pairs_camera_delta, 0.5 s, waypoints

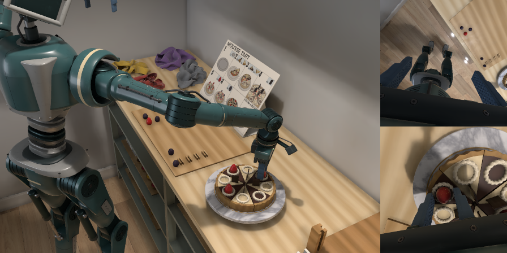R 244 152 1245, 0 83 56, -40 51 -76, 36. L -332 -448 1369, 0 82 57, 90 24 -36, 110. Base. Camera 928, 0 -82 -57

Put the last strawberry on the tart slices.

R: position x=-45 y=-65 z=+8 rotation rx=-0.2 ry=-0.1 rz=-0.5 grip=+1 | L: position x=+0 y=+0 z=+0 | base forward=-1 left=+0 turn_left=+0.0
